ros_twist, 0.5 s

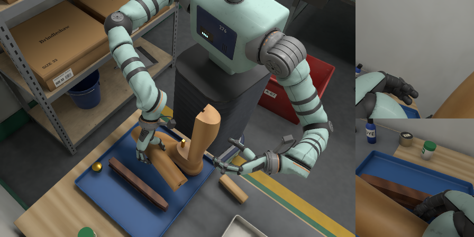R 502 164 110, -27 39 -88, 95 -6 -32, 48, tips 12 9 105, 18 69 105, 3 70 105. L 388 327 250, 19 -98 -7, -98 -19 4, 62, tips 13 -2 105, 18 -77 105, 3 -77 105. Camera 739 477 934, -39 -38 -84, -75 65 6

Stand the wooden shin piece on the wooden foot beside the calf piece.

right_twist: {linear: {x: -0.047, y: 0.002, z: 0.108}, angular: {x: 0.19, y: 0.84, z: -0.73}}
right_gripper: {position: 0.033}
right_thumb: {thumb_x: 0.000, thumb_y: 0.000, thumb_z: 0.000}
right_index: {index_x: 0.000, index_y: 0.000, index_z: 0.000}
right_middle: {middle_x: 0.000, middle_y: 0.000, middle_z: 0.000}
left_twist: {linear: {x: 0.000, y: 0.000, z: 0.000}, angular: {x: 0.00, y: 0.00, z: 0.00}}
left_gripper: {position: 0.062}
left_thumb: {thumb_x: 0.000, thumb_y: 0.000, thumb_z: 0.000}
left_index: {index_x: 0.000, index_y: 0.000, index_z: 0.000}
left_middle: {middle_x: 0.000, middle_y: 0.000, middle_z: 0.000}
